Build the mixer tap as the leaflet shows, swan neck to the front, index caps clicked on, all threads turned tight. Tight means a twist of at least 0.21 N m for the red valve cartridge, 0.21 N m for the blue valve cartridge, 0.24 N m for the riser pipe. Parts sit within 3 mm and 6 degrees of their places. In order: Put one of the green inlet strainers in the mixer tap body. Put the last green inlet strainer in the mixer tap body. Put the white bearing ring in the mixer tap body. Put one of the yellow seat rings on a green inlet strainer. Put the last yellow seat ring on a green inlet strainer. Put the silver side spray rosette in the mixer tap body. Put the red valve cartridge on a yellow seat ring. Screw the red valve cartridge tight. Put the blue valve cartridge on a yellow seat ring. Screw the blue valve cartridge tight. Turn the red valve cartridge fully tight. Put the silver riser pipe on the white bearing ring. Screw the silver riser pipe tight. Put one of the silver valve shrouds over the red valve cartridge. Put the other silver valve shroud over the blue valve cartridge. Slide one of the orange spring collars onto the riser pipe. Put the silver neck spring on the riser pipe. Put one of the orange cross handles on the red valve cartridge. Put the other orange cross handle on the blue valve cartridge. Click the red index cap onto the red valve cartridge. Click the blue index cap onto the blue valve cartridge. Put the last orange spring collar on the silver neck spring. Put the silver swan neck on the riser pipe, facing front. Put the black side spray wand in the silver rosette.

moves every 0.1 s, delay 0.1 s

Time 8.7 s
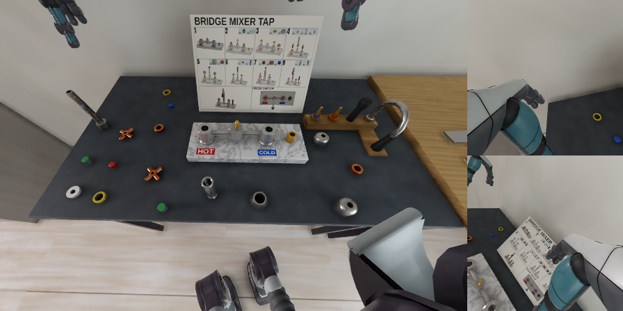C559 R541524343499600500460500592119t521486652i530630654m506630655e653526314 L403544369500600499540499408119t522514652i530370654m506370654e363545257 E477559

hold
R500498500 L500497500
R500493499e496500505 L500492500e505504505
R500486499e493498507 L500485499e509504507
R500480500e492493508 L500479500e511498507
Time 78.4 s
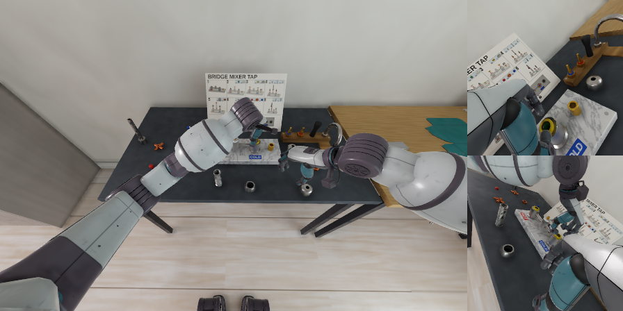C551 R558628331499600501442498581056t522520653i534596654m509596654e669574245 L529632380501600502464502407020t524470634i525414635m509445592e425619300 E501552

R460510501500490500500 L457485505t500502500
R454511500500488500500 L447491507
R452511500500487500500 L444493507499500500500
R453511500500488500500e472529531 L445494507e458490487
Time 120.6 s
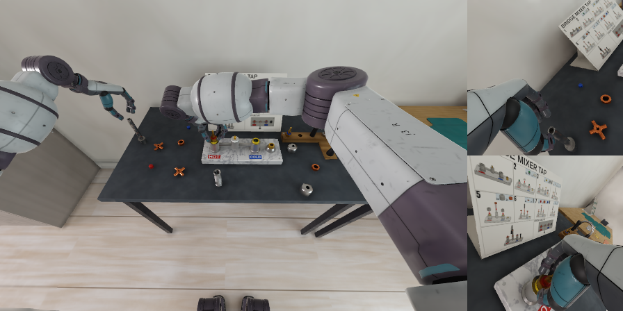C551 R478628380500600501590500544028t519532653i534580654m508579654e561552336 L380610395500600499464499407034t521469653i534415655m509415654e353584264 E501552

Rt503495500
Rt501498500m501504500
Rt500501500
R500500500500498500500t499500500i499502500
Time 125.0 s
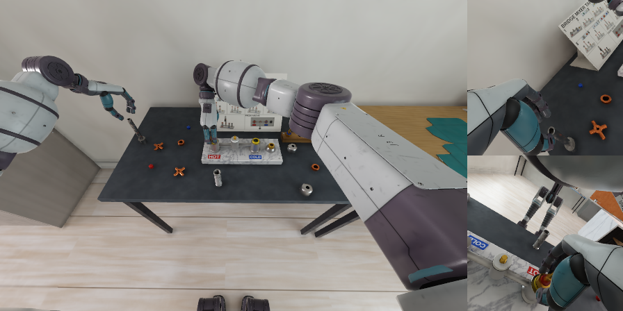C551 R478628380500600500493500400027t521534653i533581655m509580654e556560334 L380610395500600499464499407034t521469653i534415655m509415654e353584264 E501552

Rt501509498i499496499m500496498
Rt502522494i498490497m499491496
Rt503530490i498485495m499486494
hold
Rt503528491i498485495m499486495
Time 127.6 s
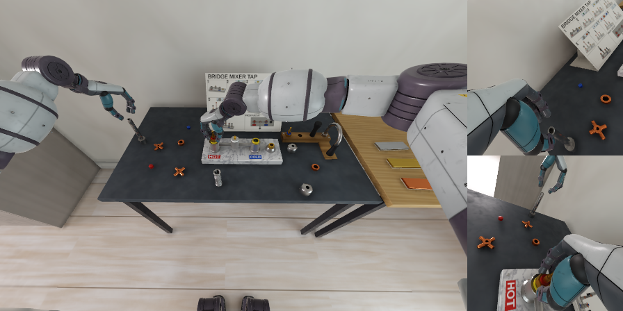C551 R479628379500600499419500558021t522536653i534578654m508576654e605547327 L380610395500600499464499407034t521469653i534415655m509415654e352583264 E501552

R498500501501536500500e488512504
R498500501501540499500
R498500502501545499500e470513510
R498500502501550499500
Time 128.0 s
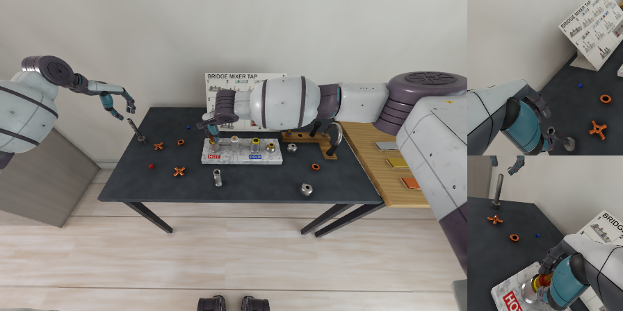C551 R478628379499600499451500587021t520536652i534578654m508576654e601551328 L380610395500600499464499407034t521469653i534415655m509415654e352583264 E501552

R499500502501552498500e453513513
R499500503501552498500
R499499503501552498500e445516509
R499499502500553498500e444510508
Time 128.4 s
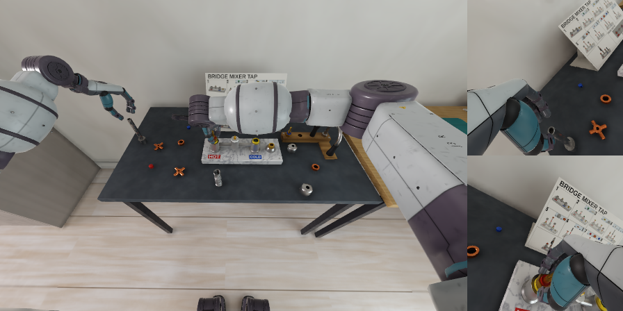C551 R479628379498600499529501596021t519536653i534577654m508576653e585558332 L380610395500600499464499407034t521469653i534415655m509415654e352583264 E501552

R499500502500552497500t505529490e443487510
R499499502500546497500t504520494i498491497m500492497e449472510
R500499502500527497500t501505499i500498499m500498499
R500499502500509498500t500499500i500501500m500499500
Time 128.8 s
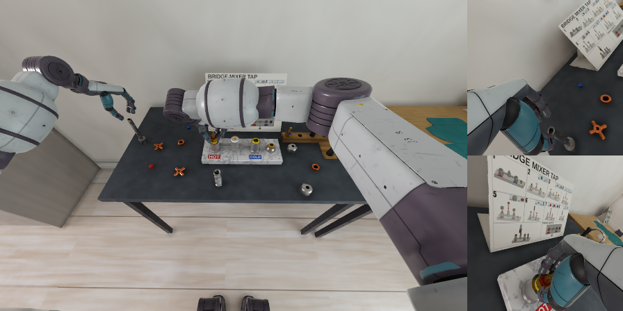C551 R478629379498600500582501558021t518536652i534577654m508577653e564556335 L380610395500600499464499407034t521469653i534415655m509415654e352583264 E501552

R501499502m500500499
Rt501500500i500501500
Rt501500500m500501500
Rt502499499i500504500m500504500
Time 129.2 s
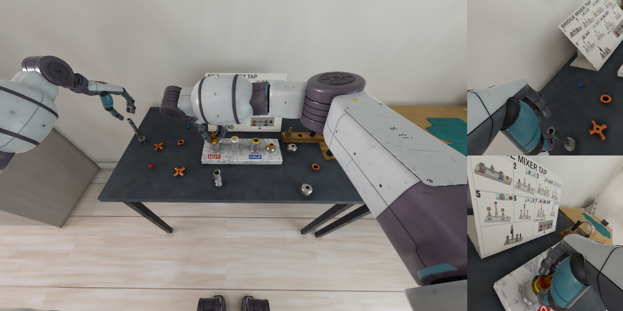C551 R478628380500600500590500544026t517532653i534578654m508578653e561554335 L380610395500600499464499407034t521469653i534415655m509415654e352583264 E501552

Rt503495500i500508501m500510501
Rt504495500m501511500
Rt503496501m501506501
Rt501499501i500502500
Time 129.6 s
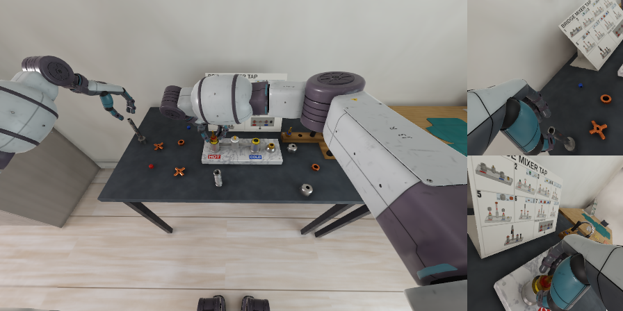C551 R478628380500600500590500544037t520528653i534585655m508587654e561554335 L380610395500600499464499407034t521469653i534415655m509415654e353583264 E501552

hold
R500500500500494500500t500499500i500503500m500501500e504493501
R500500500500475500500t500498500i500504500m500503500
R500499501500457500500e535478499
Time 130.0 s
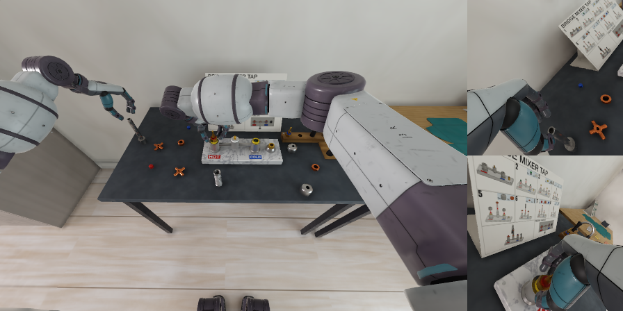C551 R478628379500600500588500547041t521527654i534588655m509588655e561553335 L380610395500600499464499407034t521469653i534415655m509415654e353583264 E501552

R501499500499450501500
R502499500499448501500e549478494
R502501499499448501500
R501499500500448502500e551484489
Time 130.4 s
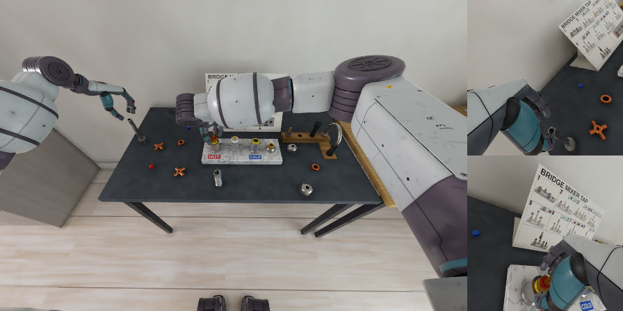C551 R478629380501600500548500588045t521525653i534591655m509591655e577545335 L380610395500600499464499407034t521469653i534415655m509415654e353583264 E501552

R500500500500448502500
R501499500500449502500e540487488
R501500500499454502500
R501499501499459502500e519479493
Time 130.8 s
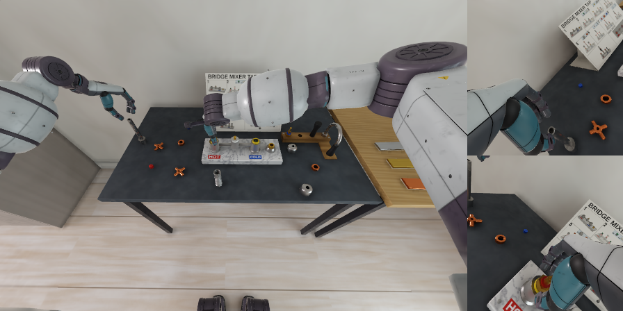C551 R478629379502600500465500594046t521525653i534591655m509591655e595539331 L380610395500600499464499407034t521469653i534415655m509415654e352583264 E501552

R501500501499465502500e508475496
R500498501499471502500
R501499501499475501500
R501500501499477501500
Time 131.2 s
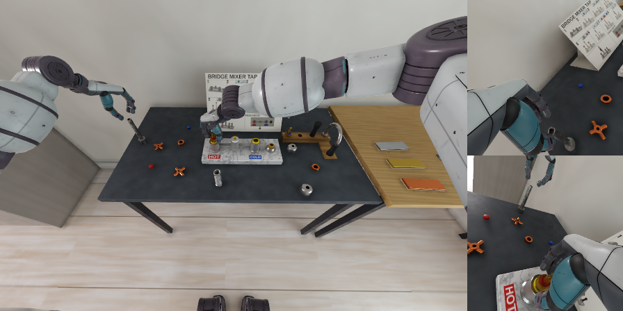C551 R478629379501600501423500564046t521525653i534591655m509591655e599530329 L380610395500600499464499407034t521469653i534415655m509415654e353583264 E501552

R500500501499477501500
R500500501499476501500e506526499
R500500501499476501500
R500500501499476501500e505545498
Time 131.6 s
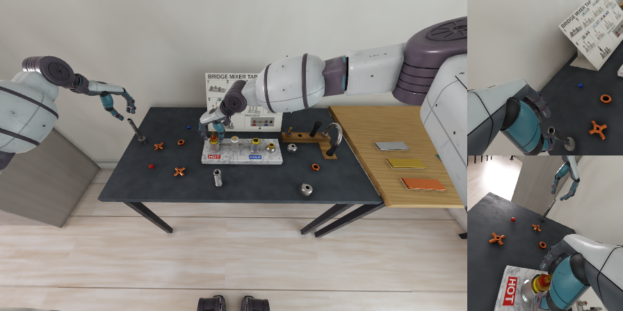C551 R478629380501600501406500534046t521525653i534591655m509591655e600533329 L380610395500600499464499407034t521469653i534415655m509415654e353583264 E501552

R500500500499475500500e500552498
R500501500499469500500e491561498
R500501501499462500500e476562499
R500502500499456500500
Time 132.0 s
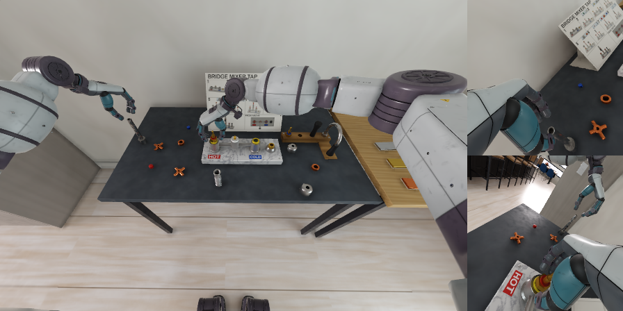C551 R478628380500600501400500495046t521525653i534591655m509591655e600553328 L380610395500600499464499407034t521469653i534415655m509415654e352583264 E501552

R499501500499452499500
R499500500499449499500
R498500500499448499500
R499499500500448498500t500503500i500497500m500497500e436484514
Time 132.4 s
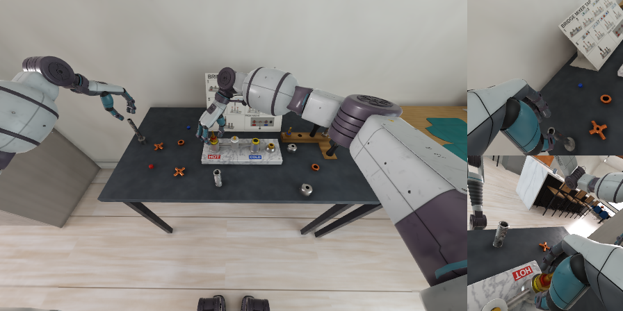C551 R479629380499600501426499433046t521525653i534591655m509591655e581565331 L380610395500600499464499407034t521469653i534415655m509415654e352583264 E501552

R499499500500448498500t501506499m500498499
R499497501500458498500t500502500i500499500m500499500e450483506
R499499500500478497500t500502500i500499500m500499500
Rt500499500
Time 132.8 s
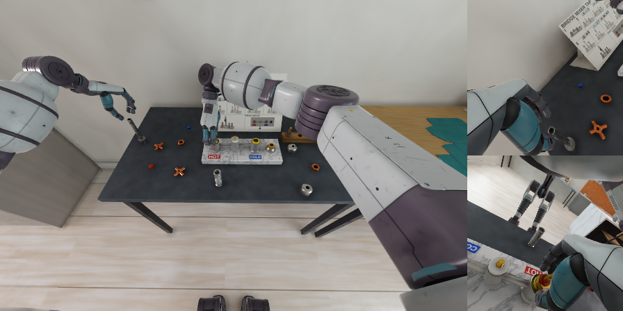C551 R478629379497600499488499401039t522529653i534589655m509589654e559561334 L380610395500600499464499407034t521469653i534415655m509415654e353583264 E501552

hold
R501500500500500499500t500502500i500497500m500497500
Rt500504500i500495500m500495500
R499500500i500495500m500495500
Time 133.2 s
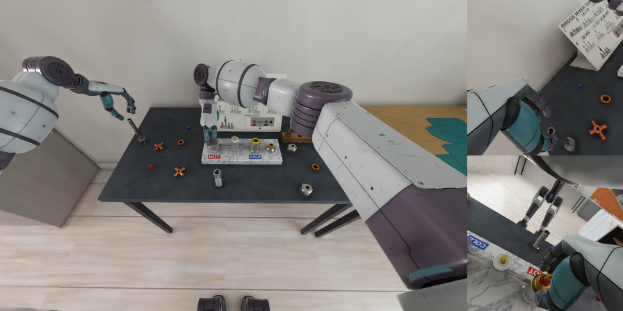C551 R478629380500600500493500400039t521529653i534588655m509588654e556559334 L380610395500600499464499407034t521469653i534415655m509415654e352583264 E501552

Rt500504500i500494500m500495500
Rt500504500i500495500m500495500
Rt500504500i500494500m500495500
Rt500499500i500494500m500495500
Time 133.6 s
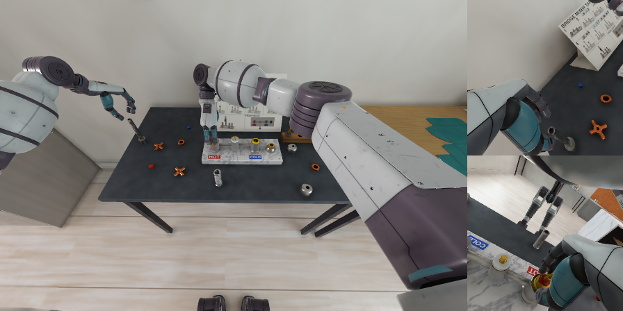C551 R478629380500600500493500400028t522533653i534581655m509582654e556559334 L380610395500600499464499407034t521469653i534415655m509415654e353583264 E501552

Rt500501500i499499500m500499500
Rt501511497i499495498m499496498
Rt502524493i498490496m499491496
Rt503532489i498485495m499486494
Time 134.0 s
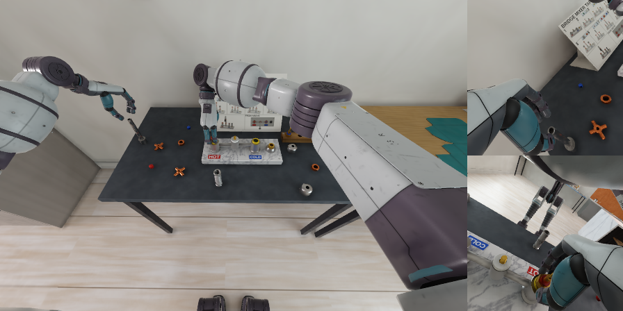C551 R478629380500600500493500400024t521534653i534579655m509579654e556559334 L380610395500600499464499407034t521469653i534415655m509415654e353583264 E501552

Ri498485495
R500500500500509500500i497484495m499486494
R500500500501529500500i497484495
R500500499501545500500e551509496
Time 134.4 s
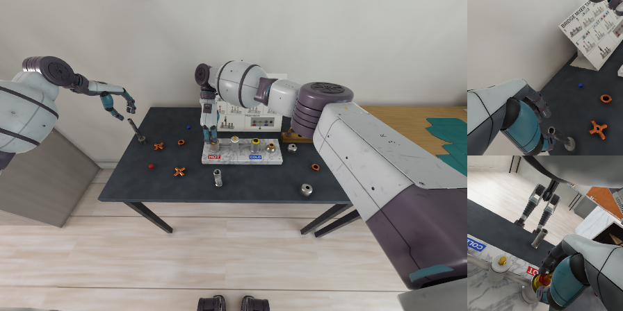C551 R479629380500600500483500401022t521536653i534578655m508578654e557560334 L380610395500600499464499407034t521469653i534415655m509415654e353583264 E501552

R501500500500552501500t503530490
R500501500500552501500e562506489
R500501500501552501500
R500501500501550502500e557497485
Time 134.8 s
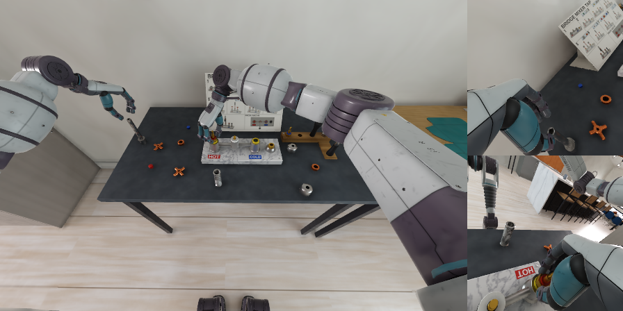C551 R478628380502600500421502439021t522536653i534578655m508577654e579562332 L380610395500600499464499407034t521469653i534415655m509415654e352583264 E501552

R500500500501546502500e547486488
R499500500501541502500e537478491
R499501500501536502500
R499500501501531501500m500489495
